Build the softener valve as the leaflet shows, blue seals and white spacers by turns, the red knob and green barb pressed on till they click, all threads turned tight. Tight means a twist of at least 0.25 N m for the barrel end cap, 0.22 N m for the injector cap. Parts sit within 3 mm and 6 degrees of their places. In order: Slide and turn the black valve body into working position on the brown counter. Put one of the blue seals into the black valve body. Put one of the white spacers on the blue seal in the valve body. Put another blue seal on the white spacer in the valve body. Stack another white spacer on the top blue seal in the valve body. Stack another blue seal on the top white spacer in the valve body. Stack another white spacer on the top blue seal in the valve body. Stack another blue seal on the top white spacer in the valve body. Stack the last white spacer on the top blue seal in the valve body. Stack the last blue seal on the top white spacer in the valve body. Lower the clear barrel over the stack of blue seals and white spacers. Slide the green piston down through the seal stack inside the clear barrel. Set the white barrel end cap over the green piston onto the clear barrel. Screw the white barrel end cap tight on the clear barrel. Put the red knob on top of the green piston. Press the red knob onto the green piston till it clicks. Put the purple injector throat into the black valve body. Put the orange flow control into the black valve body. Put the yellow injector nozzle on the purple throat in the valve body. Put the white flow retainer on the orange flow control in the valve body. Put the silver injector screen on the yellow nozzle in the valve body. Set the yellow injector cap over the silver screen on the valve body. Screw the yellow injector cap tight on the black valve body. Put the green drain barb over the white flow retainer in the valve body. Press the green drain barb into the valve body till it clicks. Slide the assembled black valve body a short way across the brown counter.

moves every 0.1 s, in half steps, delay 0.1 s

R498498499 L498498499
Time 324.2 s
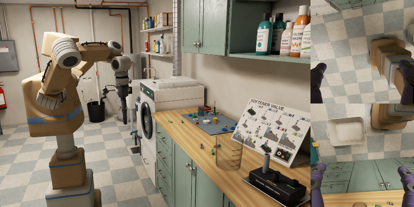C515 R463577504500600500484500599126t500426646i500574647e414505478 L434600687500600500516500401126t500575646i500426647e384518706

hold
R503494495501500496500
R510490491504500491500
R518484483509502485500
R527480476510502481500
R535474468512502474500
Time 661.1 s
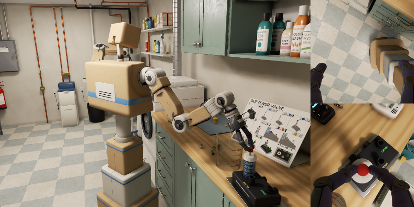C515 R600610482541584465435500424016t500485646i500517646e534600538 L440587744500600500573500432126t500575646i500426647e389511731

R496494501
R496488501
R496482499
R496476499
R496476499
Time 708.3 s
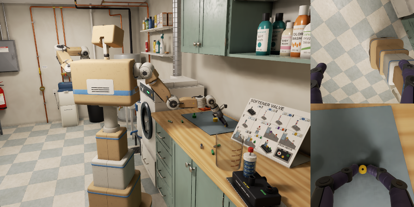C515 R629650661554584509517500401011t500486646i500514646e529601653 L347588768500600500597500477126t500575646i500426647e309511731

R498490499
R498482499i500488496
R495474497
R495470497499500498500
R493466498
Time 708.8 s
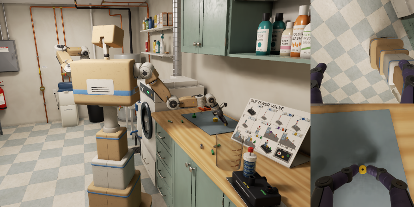C515 R628647661554584509517500401011t500487646i500514646e529601653 L348588768500600500597500477126t500575646i500426647e309511731

R489456497501500496500
R484442494500502494500
R480426493502504493500
R475410492502506491500
R470402489501500489500
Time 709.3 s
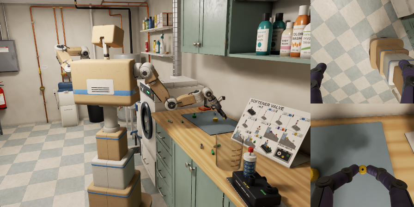C515 R625632660558581509515500401011t500487646i500514646e526603653 L348588768500600500597500477126t500575646i500426647e309511731

R470402487501488489500
R472406487503478489500
R474412488504472491500
R476416488502468491500
R476418486502468491500
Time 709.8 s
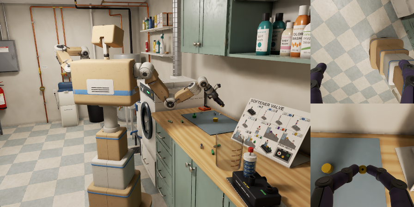C515 R618608657564574520530500405011t500487646i500514646e526602661 L347588768500600500597500477126t500575646i500426647e309511731

R480434487502474493500
R485448489503482495500
R490468494501490498500
R495484497
R498494499500498500500
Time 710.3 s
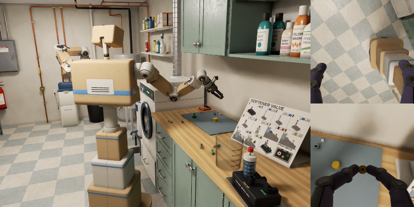C515 R614595656563571532546500411011t500487646i500514646e534592671 L347588768500600500597500477126t500575646i500426647e309511731

hold
hold
B500499498
B499495490
B497490478
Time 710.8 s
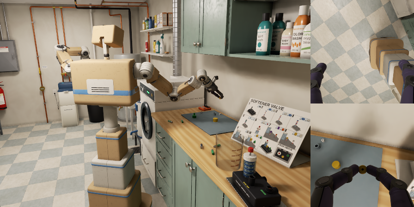C515 R614595655563571532546500411011t500487646i500514646e534591671 L348588768500600500597500476126t500575646i500426647e310511732

B494484467
B492479456
B491475446
B489471436
B488467430
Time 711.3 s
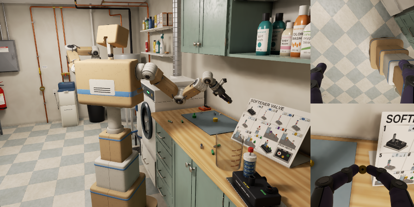C515 R620595617567571522531500405011t500487646i500514646e543591649 L375588771500600500592500461126t500575646i500426647e328511740

B487465426
B486463420
B485463419
B486464422
B486463421
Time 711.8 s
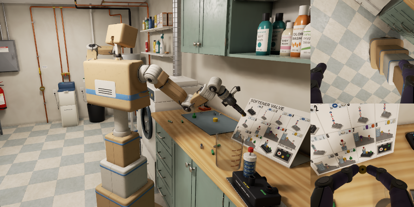C515 R617595550571571503504500400011t500487646i500514646e551591603 L424587765500600500578500437126t500575646i500426647e369511748

B487465424
B488468431
B489471438
B491476448
B493480458
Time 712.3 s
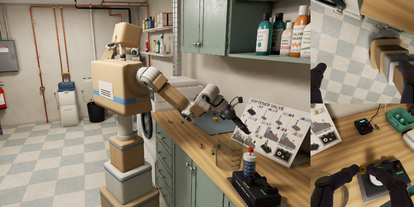C515 R598595491569571485479500402011t500487646i500514646e547591557 L465587748500600500559500420126t500575646i500426647e410511745

B495485468
B497491480
B499496491
hold
hold
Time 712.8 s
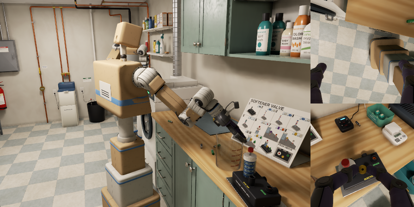C515 R588595473568571479471500404011t500487646i500514646e542591541 L478588740500600500553500415126t500575646i500426647e425511742

hold
hold
R498506494501496502500
R498516492501490504500
R500532485502484506500
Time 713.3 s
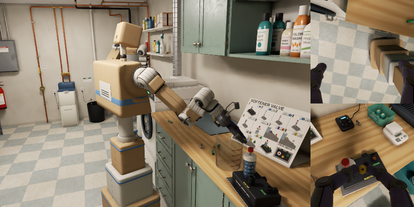C515 R588596473567572481473500404011t500487646i500514646e542591540 L477588740500600500553500415126t500575646i500426647e425511742

R501546481503478510500
R502552477503474512500
R502558475501472512500
R502562475499472513500
R502562477499472513500t500508497i500487495
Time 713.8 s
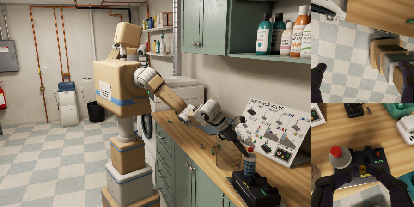C515 R589610468563578497495500400011t500487646i500514646e541588532 L477588740500600500553500415126t500575646i500426647e425511742

R501564479499474513500
R501562481499478511500
R499548488498484509500
R498530492499490504500
R497512497
